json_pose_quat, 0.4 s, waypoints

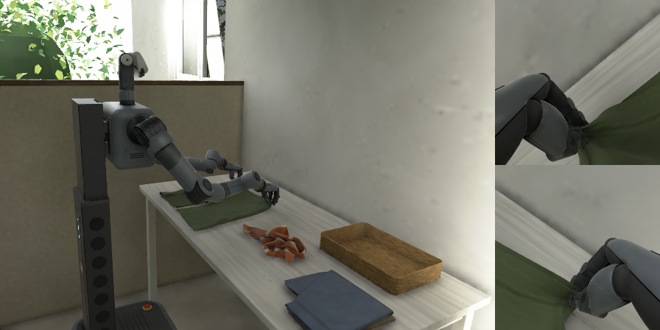R 709 -137 846, 29 16 -94, 95 9 31, 0, tips 15 39 124, 24 51 125, 6 53 125, -13 47 121. L 711 186 849, 31 -3 -95, -95 8 -31, 0, tips 15 -34 122, 24 -49 124, 6 -49 125, -13 -47 121. Base. Camera -374 -1690 1548, 50 82 -27, 86 -51 4
{"right": {"position": [0.709, -0.137, 0.846], "rotation": [0.055, 0.656, 0.736, 0.159], "gripper": 0.000, "thumb": [0.015, 0.039, 0.124], "index": [0.024, 0.051, 0.125], "middle": [0.006, 0.053, 0.125], "ring": [-0.013, 0.047, 0.121]}, "left": {"position": [0.711, 0.186, 0.849], "rotation": [0.105, -0.667, 0.729, -0.116], "gripper": 0.000, "thumb": [0.015, -0.034, 0.122], "index": [0.024, -0.049, 0.124], "middle": [0.006, -0.049, 0.125], "ring": [-0.013, -0.047, 0.121]}, "base": [0.000, 0.000, 0.000]}

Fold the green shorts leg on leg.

{"right": {"position": [0.708, -0.137, 0.847], "rotation": [0.056, 0.656, 0.736, 0.160], "thumb": [0.023, 0.078, 0.103], "index": [0.022, 0.025, 0.112], "middle": [0.006, 0.040, 0.118], "ring": [-0.012, 0.047, 0.121]}, "left": {"position": [0.710, 0.186, 0.850], "rotation": [0.106, -0.666, 0.729, -0.117], "thumb": [0.021, -0.069, 0.105], "index": [0.021, -0.026, 0.112], "middle": [0.006, -0.036, 0.118], "ring": [-0.012, -0.047, 0.120]}, "base": [0.017, 0.000, 0.000]}
